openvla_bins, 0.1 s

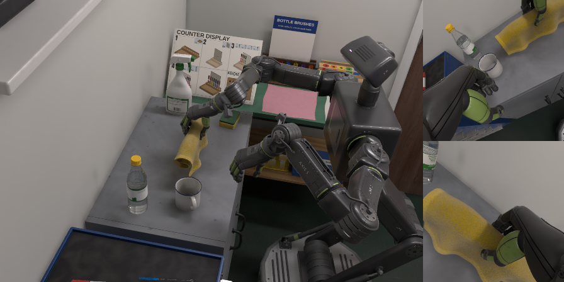R -68 -24 1722, -25 79 56, -97 -22 -11, 31, tips 17 18 125, 20 65 126, 4 63 125, -12 61 122, -28 61 109. L 114 100 1498, 4 70 71, 99 9 -14, 30, tips 15 -24 124, 21 -69 125, 4 -70 125, -13 -70 122, -27 -72 109. Camera 1171, 6 -78 -62

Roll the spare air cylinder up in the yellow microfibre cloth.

136 138 134 127 130 125 43 128 128 128 128 128 128 128 128 128 128 128 128 128 128 128 128 128 128 128 128 128 79 128 128 128 128 128 128 128 128 128 128 128 128 128 128 128
